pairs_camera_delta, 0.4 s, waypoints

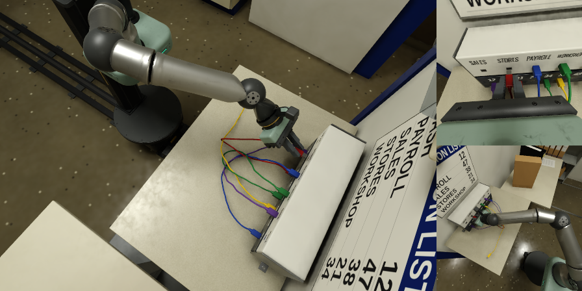R 228 13 708, 66 64 40, -54 77 -34, 15. Base. Camera 1569, 3 -39 -92

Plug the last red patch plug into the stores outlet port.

position x=+8 y=+6 z=-1 rotation rx=+0.2 ry=+0.3 rz=-0.5 grip=-15 | base forward=+0 left=+0 turn_left=+0.0
